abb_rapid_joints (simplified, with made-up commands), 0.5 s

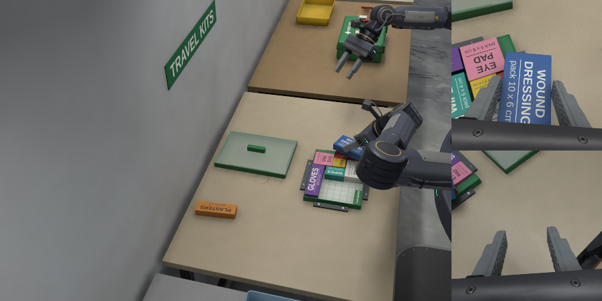R joints 80 58 97 100 128 -59 -35, 501 -300 165, 46 55 -70, 77 -64 0, 46. L joints 17 66 66 127 57 -71 89, 437 -34 75, 62 -30 -73, -43 -90 0, 57. Torso joints 459. Base. Camera 398 1289 1117, 25 -73 -63, -96 -28 -6
T_ROB_R: MoveAbsJ [80.5,58.2,96.9,99.9,128.3,-58.8,-35.3], v10, fine, tool0;
T_ROB_R: g_MoveTo 45.6;
T_ROB_L: MoveAbsJ [16.6,66.2,66.0,126.7,56.6,-70.7,89.1], v10, fine, tool0;
T_ROB_L: g_MoveTo 57.3;
Set_torso [459.4];
Set_base [0.0,0.0,0.0];

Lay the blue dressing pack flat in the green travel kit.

T_ROB_L: MoveAbsJ [35.9,58.0,68.3,134.2,55.8,-73.7,96.6], v300, fine, tool0;
T_ROB_L: g_MoveTo 55.4;
